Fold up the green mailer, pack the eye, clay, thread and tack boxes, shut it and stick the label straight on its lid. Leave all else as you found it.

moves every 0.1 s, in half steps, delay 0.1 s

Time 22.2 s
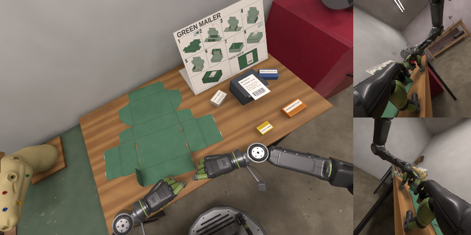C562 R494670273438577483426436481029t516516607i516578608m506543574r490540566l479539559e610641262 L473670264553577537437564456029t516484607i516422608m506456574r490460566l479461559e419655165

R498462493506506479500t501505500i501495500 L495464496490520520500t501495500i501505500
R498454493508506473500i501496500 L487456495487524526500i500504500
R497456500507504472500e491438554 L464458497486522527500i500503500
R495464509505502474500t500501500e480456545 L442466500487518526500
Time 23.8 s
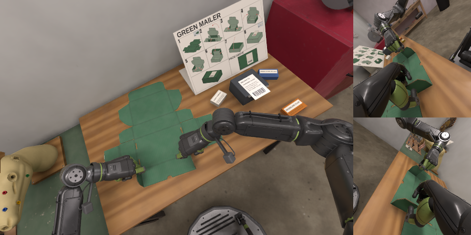C562 R485662293490599497404489474011t517528606i517566608m506543574r490540566l479539559e586622289 L431662277511599503406511467015t517474606i517432608m506456574r490460566l479461559e403632198

R501514498t500502500i500495500 L501512498t500496500i500505500
hold
Rt501504500i501495500 L501508498499500502500t500496500i501505500
Rt500504500i500495500 Li501505500
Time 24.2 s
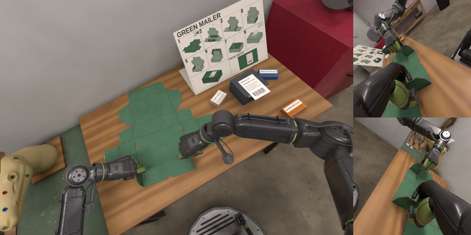C562 R485665294490599497404490474008t517530606i518562608m506543572r490540566l479539559e585624288 L431664277510599504406511467010t517471606i518436608m506457572r490459566l479461559e404632198

Rt500503500i500495500 Lt500498500i501505500
Rt500503500i501495500 Lt500498500i500505500
Rt500503500i501495500 Lt500497500i500505500
Rt500503500i501495500 Lt500497500i500505500
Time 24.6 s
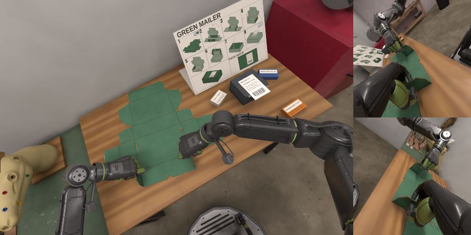C562 R485665294490599497404490474001t517534606i518557608m506543572r490540566l479539559e585624288 L431664277510599504406511468004t517468606i519442608m506457572r490459566l479461559e404632198

Rt500503500i500496500 Lt500496500i501505500
Rt500503500 Li500499500
Rt500500499i500498499 Lt500497500
Rt501503497i501496497m500501500r500500498l500500499 Lt500497500i500499499
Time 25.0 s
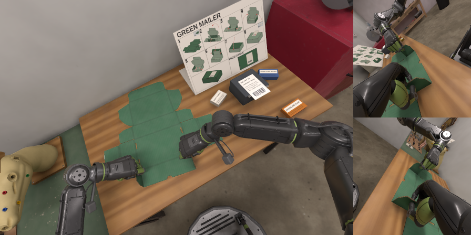C562 R485665294490599497404490474000t517536607i519552609m506543572r490540566l479539559e585624288 L431665277510599504406511468000t518464606i519445609m506457571r490459566l479461559e404632199

Rt501506496i502493495m500500497r500500497l500500497 Lt500497500
Rm500500497r500500497l501500497 Lt500496500
Rt501508497i501493496m500500497r500500497 Lt500496500
Rm500500497r500500497l501501498 Lt500500499i500501499
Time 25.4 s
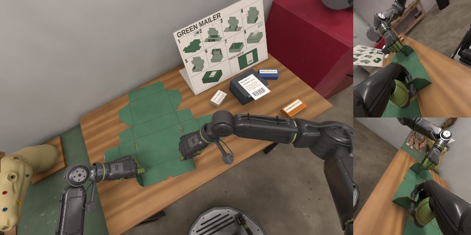C562 R485666294490599497404490474000t518537605i522551607m506544570r490540563l479539557e585624288 L431665277510599504406511468000t518460607i519443608m506457571r490459566l479461559e404632198

Rm500500497r500500497l500500498 Lt500498497i500504498m500500501r500500499l500500499
Rm500500497r500500497l500500498 Lt501495496i501507497m500500498r500500497l501500497
Rm500500497r500501497l500500498 Lt501494496i501507496m500500497
Lt501493497i501506497m500500497r500500497l501499497
